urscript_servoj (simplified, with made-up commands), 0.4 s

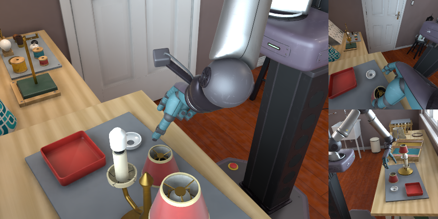R joints -32 49 2 97 141 -69 20, 469 98 174, 43 -30 -85, -63 -77 -5, 82, tips 15 -2 124, 24 95 126, 6 96 125, -10 40 66, -22 39 60. Torso joints 779. Base. Camera 732 566 608, -40 -69 -60, -87 50 0
servoj([-0.5584, 0.8624, 0.0370, 1.6975, 2.4667, -1.2128, 0.3517])
rq_move(36)
set_thumb([0.015, -0.002, 0.124])
set_index([0.024, 0.095, 0.126])
set_middle([0.006, 0.096, 0.125])
set_ring([-0.010, 0.040, 0.066])
set_little([-0.022, 0.039, 0.060])
set_torso([0.779])
set_base([0.000, 0.000, 0.0000])

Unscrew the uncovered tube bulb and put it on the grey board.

servoj([-0.2933, 0.9280, 0.2212, 1.3776, 2.7395, -1.5232, 0.4854])
set_index([0.023, 0.096, 0.126])
set_little([-0.021, 0.039, 0.059])
